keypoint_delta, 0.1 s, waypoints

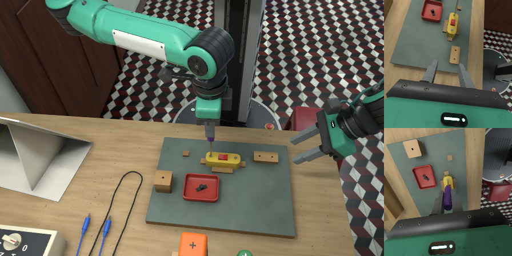R 17 542 453, 1 100 1, 11 -1 99, 16. L 222 599 427, -66 75 8, 12 0 99, 46. Camera 700, -3 77 64, 100 4 0

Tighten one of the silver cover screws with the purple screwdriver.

R501496499513501520484501483 L501501500499498500499498500
